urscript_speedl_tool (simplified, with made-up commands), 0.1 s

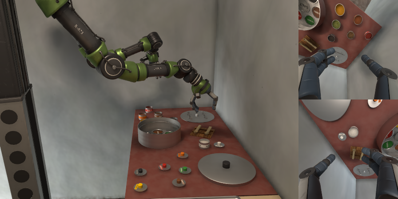R 260 428 1187, 23 95 19, -94 17 31, 65, tips 0 -41 145, 12 41 147, -12 41 147. L 27 337 1577, 14 98 14, -43 -7 90, 65, tips 0 42 145, 12 -41 147, -12 -40 146. Base. Camera 1448, -1 30 95, 100 3 0

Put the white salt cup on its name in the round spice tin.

right: speedl(in_tool([-0.004, 0.001, -0.002, 0.01, 0.00, -0.03]), a=5)
right: rq_move(123)
right: set_thumb([0.000, 0.000, 0.000])
right: set_index([0.000, 0.000, 0.000])
right: set_middle([0.000, 0.000, 0.000])
left: speedl(in_tool([0.000, 0.000, 0.000, 0.00, 0.00, 0.00]), a=5)
left: rq_move(123)
left: set_thumb([0.000, 0.000, 0.000])
left: set_index([0.000, 0.000, 0.000])
left: set_middle([0.000, 0.000, 0.000])
set_base([0.000, 0.000, 0.00])
